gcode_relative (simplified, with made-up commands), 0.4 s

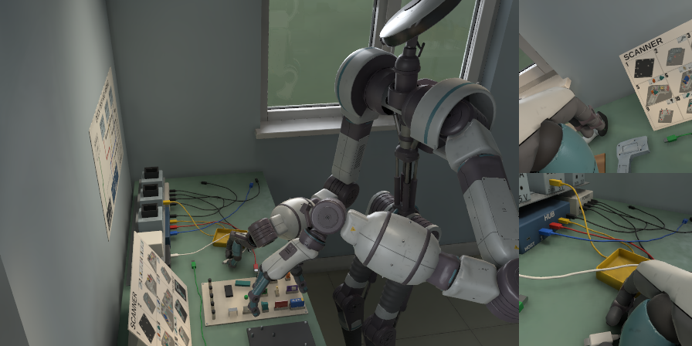R 502 -284 719, 40 -9 -91, -29 -96 -4, 12, tips 24 35 134, 26 81 135, 9 54 93. L 604 273 1053, 0 0 -100, -100 0 0, 119, tips 21 14 152, 30 -130 154, 6 -130 154. Base. Camera 1069 1058 1911, -40 -78 -49, -89 46 1

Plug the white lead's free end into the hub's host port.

T1 G91 G1 X-0.6 Y-0.3 Z0.5 A0.0 B0.0 C0.0 S3.6
T1 M100 (thumb) 0.0 3.6 -0.1
T1 M100 (index) 1.5 -7.1 -0.9
